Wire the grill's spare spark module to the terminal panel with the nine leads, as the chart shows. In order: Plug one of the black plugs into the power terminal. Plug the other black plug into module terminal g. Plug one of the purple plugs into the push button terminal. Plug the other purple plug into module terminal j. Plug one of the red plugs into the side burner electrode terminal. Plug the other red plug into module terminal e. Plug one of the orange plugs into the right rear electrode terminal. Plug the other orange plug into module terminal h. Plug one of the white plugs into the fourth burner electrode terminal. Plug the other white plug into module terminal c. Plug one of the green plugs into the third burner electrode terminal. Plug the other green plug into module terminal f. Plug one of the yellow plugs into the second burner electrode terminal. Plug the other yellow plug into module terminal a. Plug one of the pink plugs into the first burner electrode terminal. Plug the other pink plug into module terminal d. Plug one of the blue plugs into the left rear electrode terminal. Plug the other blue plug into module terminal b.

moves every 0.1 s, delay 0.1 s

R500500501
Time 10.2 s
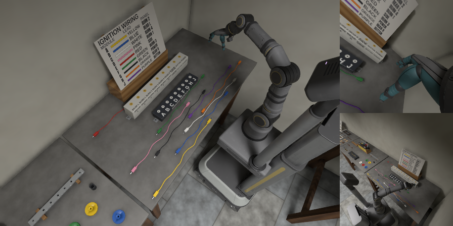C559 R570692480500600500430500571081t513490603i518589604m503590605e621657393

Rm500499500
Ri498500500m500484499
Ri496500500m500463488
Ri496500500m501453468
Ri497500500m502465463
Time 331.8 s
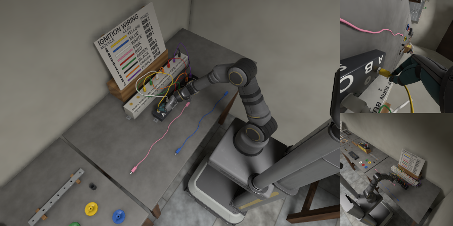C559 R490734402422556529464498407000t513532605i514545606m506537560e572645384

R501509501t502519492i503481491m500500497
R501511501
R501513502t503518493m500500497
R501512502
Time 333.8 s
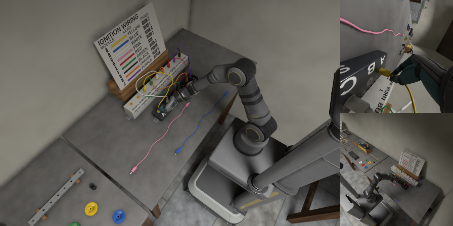C559 R490735402422556529464498407000t512533605i514545606m506538553e572645384

Rt502510496i502489496m500499502
Rt501497499i500503499m500498506
Rt500488500i498513500m500499506
Rt500486500i499514499m500499507
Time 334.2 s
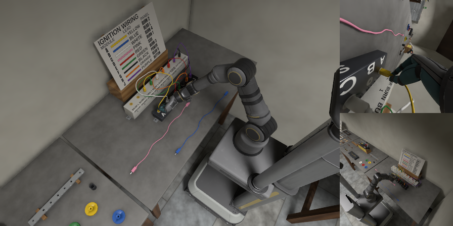C559 R490735402422556529464498407000t513532605i514546606m506537555e572645384

Ri499512499m500500502
Rt500495500i500505500m499500502
Ri500501500m499500502
hold
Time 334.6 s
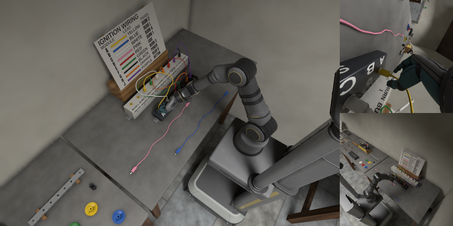C559 R490735402422556529464498407016t513519605i513559605m506536560e572645384

R501498500m500501502
R503496499m500501501
R509492497
R514488494
R522482490
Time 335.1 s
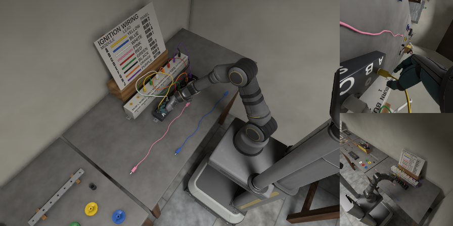C559 R491734402422556529464498407016t513519605i513559605m505537562e573644383

R528476486
R531474483
R529475482
R523480485
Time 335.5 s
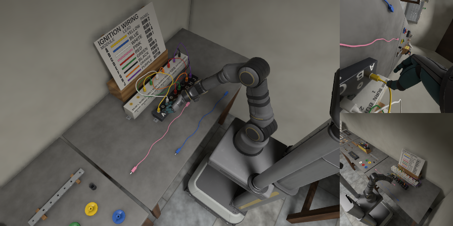C559 R500726397422556529464498407016t513519605i513559605m505537563e581637376

R516486490
R508492495
hold
hold
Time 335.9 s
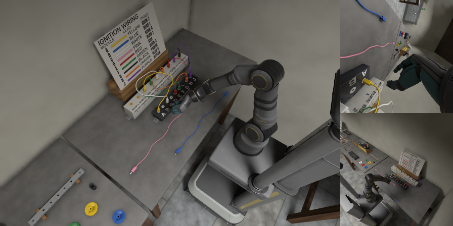C559 R507720392422556529464498407016t513519605i513559605m505537563e587632368

hold
hold
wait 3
B500504500
B500514500
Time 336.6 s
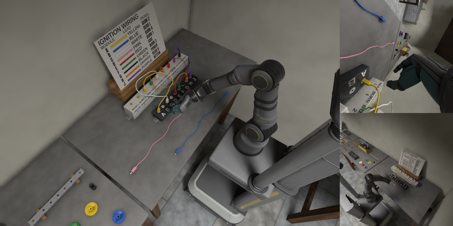C559 R507720392422556529464498407016t513519605i513559605m505537563e587632368

R499501500 B500529500
B500543500
B500554500
B500560500
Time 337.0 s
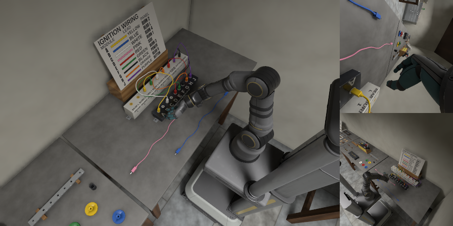C559 R499720382422556529464498407016t513519605i513559605m505537563e580632360

B500560500
B500556500
B500548500
B500536500
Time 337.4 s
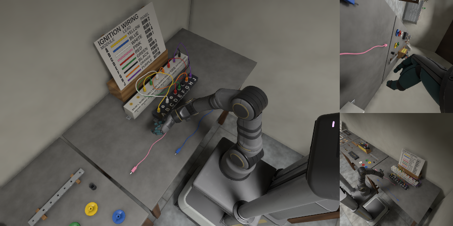C559 R485720362422556529464498407016t513519605i513559605m505537563e566632340

R501499502 B500520500
hold
hold
hold
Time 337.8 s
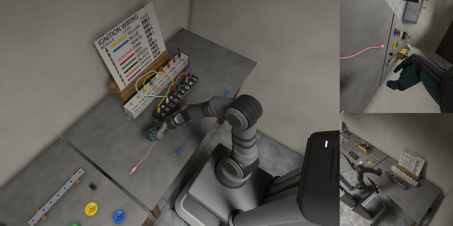C559 R480720356422556529464498407016t513519605i513559605m505537563e560632332

hold
hold
hold
hold
R501500503499502500500
